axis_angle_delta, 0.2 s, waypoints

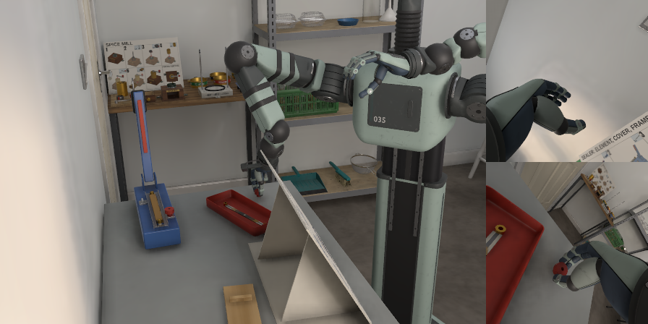R 226 -377 29, 1 0 -100, -67 -74 -1, 20, tips 13 23 105, 20 56 106, 5 54 105, -8 35 48. L 434 3 452, 59 -50 -64, -49 40 -77, 49, tips 12 -8 104, 17 -70 105, 4 -70 105, -11 -71 102. Base. Camera 1567 433 755, -78 -50 -37, -53 85 -4

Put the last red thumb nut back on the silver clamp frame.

right position: 0.0 -0.1 0.8; rotation: -0.24 0.72 -0.65 0.1; gripper: 0.4; thumb: 0.1 0.9 -0.2; index: -0.1 -0.6 -0.2; middle: 0.0 -0.4 -0.1; ring: 0.0 0.0 0.0
left position: 0.0 0.0 0.0; rotation: 0.68 -0.73 0.06 0.2; gripper: 4.9; thumb: 0.0 0.0 0.0; index: 0.0 0.0 0.0; middle: 0.0 0.0 0.0; ring: 0.0 0.0 0.0
base: 0.0 0.0 0.0
